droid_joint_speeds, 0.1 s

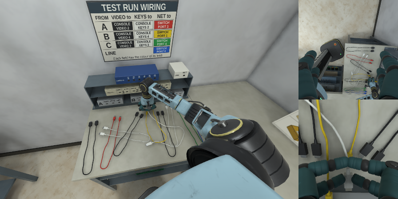R joints 32 39 -27 81 45 -96 -49, 513 -343 52, 1 -1 -100, 46 89 0, 0, tips 19 -5 106, 19 5 105, -19 13 110, -19 -13 110. L joints 148 17 -146 41 -33 115 -17, 501 277 574, 0 0 -100, 91 -43 0, 112, tips 19 66 131, 19 -66 131, -19 -66 131, -19 66 131. Torso joints 765. Base. Head -38 45. Camera 118 -51 647, 56 -44 -71, -62 -79 0

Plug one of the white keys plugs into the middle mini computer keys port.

[0.30, -0.18, -0.09, -0.66, -0.08, 0.22, -0.29, 1.00, 0.000, -0.029, 0.011, 0.000, 0.050, 0.030, 0.000, 0.040, 0.040, 0.000, -0.039, 0.040, 0.01, 0.00, 0.00, 0.01, 0.00, 0.00, 0.00, 0.00, 0.000, 0.000, 0.000, 0.000, 0.000, 0.000, 0.000, 0.000, 0.000, 0.000, 0.000, 0.000, 0.000, 0.000, 0.000, 0.00, 0.00, 0.00]
